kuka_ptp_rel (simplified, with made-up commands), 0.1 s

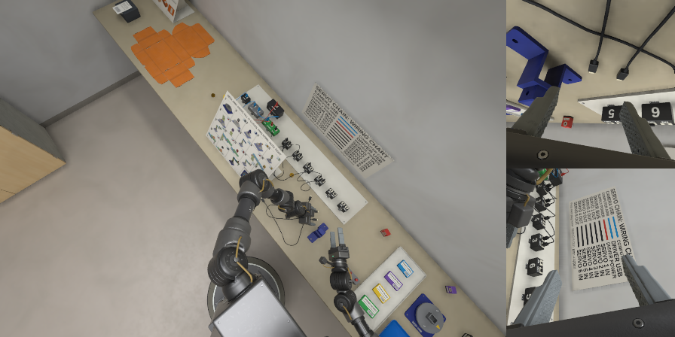R joints 42 23 -91 100 26 -22 -43, 536 65 1068, 66 74 -13, 14 5 99, 72. L joints 59 34 -113 81 -2 -14 -103, 568 171 858, 47 -47 -75, 70 71 0, 73. Torso joints 928. Base. Camera 105 263 2284, 25 22 -94, 78 -62 6

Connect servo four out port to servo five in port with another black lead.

R: PTP_REL {A1 0.00, A2 0.03, A3 0.01, A4 -0.03, A5 -0.02, A6 0.06, A7 0.05}
L: PTP_REL {A1 -0.62, A2 -1.05, A3 0.17, A4 -1.62, A5 0.54, A6 0.24, A7 -0.05}
L: GRIP(32.5)
